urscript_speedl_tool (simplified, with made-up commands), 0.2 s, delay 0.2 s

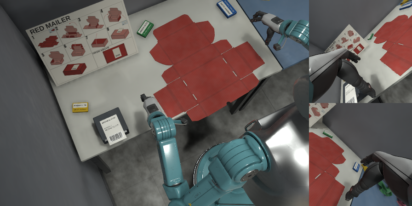R 447 1129 733, -11 98 17, -48 -20 86, 96, tips 15 -12 123, 21 106 124, 4 106 125. L -9 1161 384, -5 99 9, 41 10 -90, 96, tips 15 12 123, 21 -106 124, 4 -106 125. Base. Camera 2122, 0 94 34, 100 0 0

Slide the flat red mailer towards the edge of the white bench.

right: speedl(in_tool([0.031, 0.058, 0.035, -0.53, 0.06, -0.18]), a=5)
right: rq_move(0)
right: set_thumb([0.000, 0.000, 0.000])
right: set_index([0.000, 0.000, 0.000])
right: set_middle([0.000, 0.000, 0.000])
left: speedl(in_tool([0.155, -0.148, 0.019, 0.67, 0.00, 0.04]), a=5)
left: rq_move(0)
left: set_thumb([0.000, 0.000, 0.000])
left: set_index([0.000, 0.000, 0.000])
left: set_middle([0.000, 0.000, 0.000])
set_base([0.000, 0.000, 0.00])
